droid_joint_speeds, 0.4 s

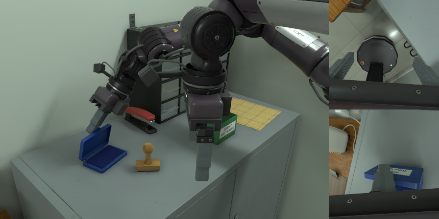R joints -51 134 39 82 -35 18 162, 690 -317 87, 55 20 -81, -34 -83 -44, 0. L joints 135 1 -105 82 -84 47 167, 442 -50 191, 0 0 -100, 0 -100 0, 110. Torso joints 650. Camera 512 392 482, -2 -90 -43, -100 2 2

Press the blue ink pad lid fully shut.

[0.10, -0.17, -0.02, 0.43, -0.03, -0.27, 0.08, 1.00, 0.00, 0.00, 0.00, -0.01, 0.00, 0.00, 0.00, 0.00, 0.000]
